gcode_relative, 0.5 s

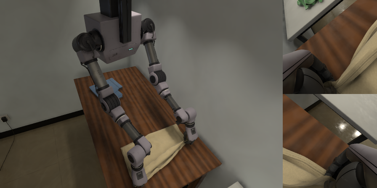R 551 -267 36, -36 10 -93, 89 -25 -37, 0, tips 15 45 121, 21 58 125, 5 61 125, -11 55 122, -30 55 109. L 579 147 36, -25 8 -97, -93 27 26, 0, tips 16 -44 122, 21 -58 125, 5 -57 125, -11 -53 122, -30 -54 110. Base. Camera 840 -573 1015, -55 54 -64, 68 73 4

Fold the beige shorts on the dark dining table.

T1 G91 G1 X1.0 Y-0.4 Z-3.3 A0.6 B2.4 C-0.5 S0.0
T2 G91 G1 X0.9 Y-0.6 Z-2.4 A0.3 B1.6 C0.0 S0.0
T2 M100 (thumb) -0.1 -1.1 -0.3
T2 M100 (index) -1.0 0.7 -0.7
T2 M100 (middle) 0.0 1.2 -0.1
T2 M100 (ring) 0.1 1.3 0.0
T2 M100 (little) 0.2 0.9 0.0
